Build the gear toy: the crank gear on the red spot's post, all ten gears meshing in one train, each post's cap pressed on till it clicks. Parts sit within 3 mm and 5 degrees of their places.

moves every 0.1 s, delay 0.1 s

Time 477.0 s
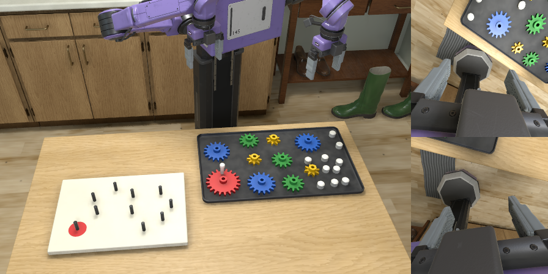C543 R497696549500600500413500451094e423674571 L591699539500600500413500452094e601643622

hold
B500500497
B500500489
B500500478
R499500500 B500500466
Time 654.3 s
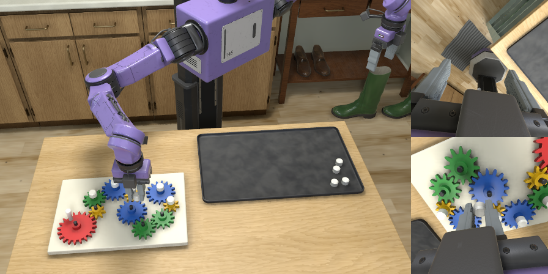C543 R448739442501600500400501505021e420699520 L641699553500600500425500433094e611637631

R492514499
hold
hold
hold
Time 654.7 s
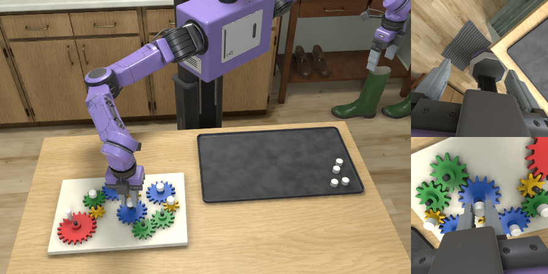C543 R447743442500600500400500505021e419699521 L641699553500600500425500433094e611637631

hold
R500502499
R500505499
R500508499
R500510500
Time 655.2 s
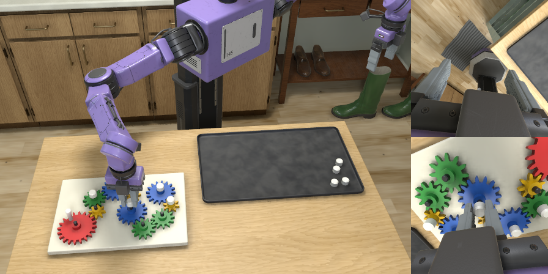C543 R446744441500600500400500505021e419699521 L641699553500600500425500433094e611637631

R500511500
R500511501
R500511500
R500510500
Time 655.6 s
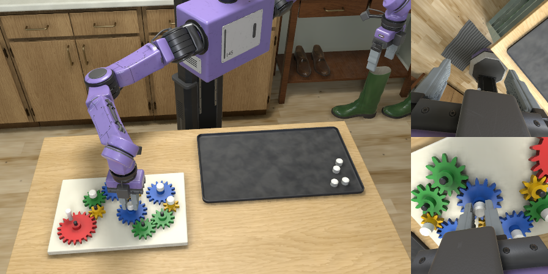C543 R446747441500600500400500505021e419699521 L641699553500600500425500433094e611637631

R500509500
hold
hold
hold
R499503500
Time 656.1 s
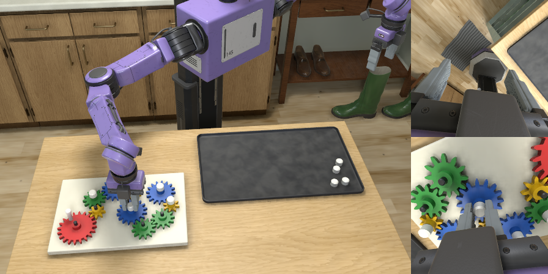C543 R447748441500600499400500505021e419699521 L641699553500600500425500433094e611637631

R500499500
R500498500
hold
hold
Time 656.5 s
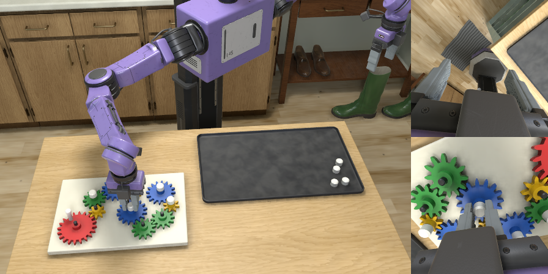C543 R447748441500600500400500505021e419699521 L641699553500600500425500433094e611637631

hold
hold
R500498500500500501512
hold
R500498501
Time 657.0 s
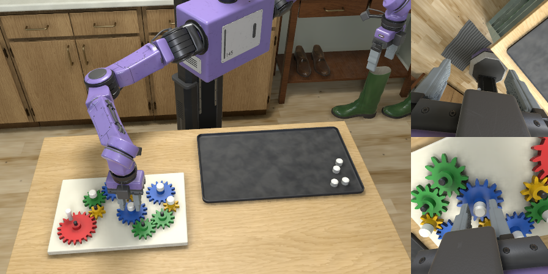C543 R447747441500600500400500505033e419699521 L641699553500600500425500433094e611637631

R500493501
R502485501
R513475504
R528469509
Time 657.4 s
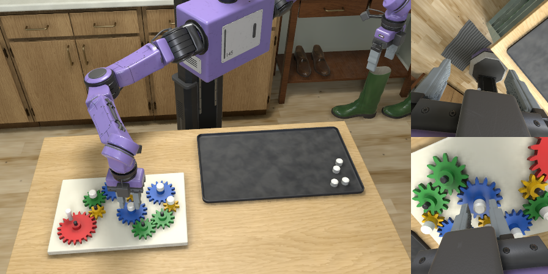C543 R447743442500600500400500505033e419699521 L640699553500600500425500433094e611637631

R545473514499500500500
R557482518
R564491521499500500500
R566497522499500500500
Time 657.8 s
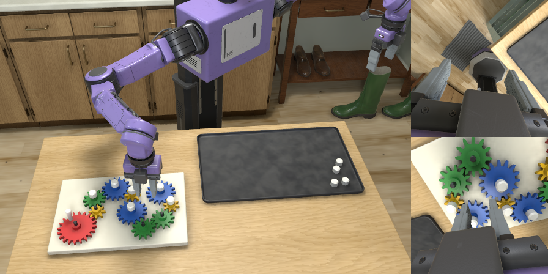C543 R464736447499600498400499505033e420696519 L641699553500600500425500433094e611637631

R566500523
R566501522499500499500
R567500522499499499500
R568500522498500499500
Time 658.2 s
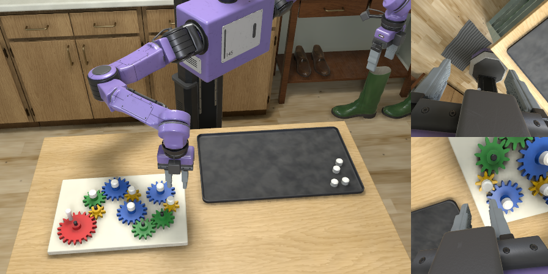C543 R485736454499600497400499505033e425691514 L641699553500600500425500433094e611637631

R567501523
R567501523
R567500522499500499500
R567500522
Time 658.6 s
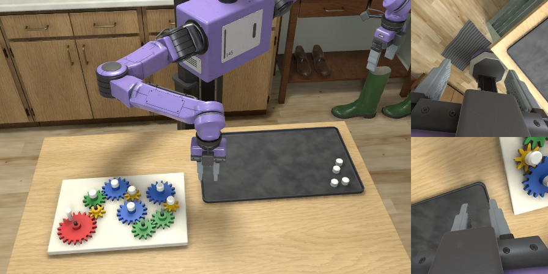C543 R507736462499600495400499505033e435683507 L641699553500600500425500433094e611637631

R568500522498499499500
R567500522e547477482
R567500522498500499500e550479484
R567500522e554482486
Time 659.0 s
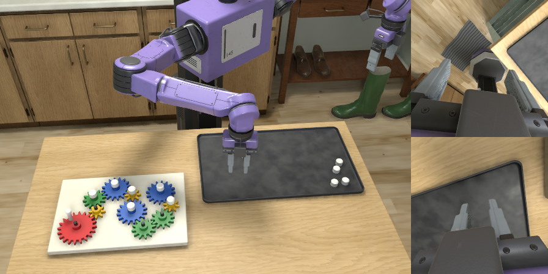C543 R528736469499600493400499504033e450675501 L641699553500600500425500433094e611637631

R568500522498500499500e558483489
R568501522e560487492
R568500522e562488496
R568500522498500499500e563491500
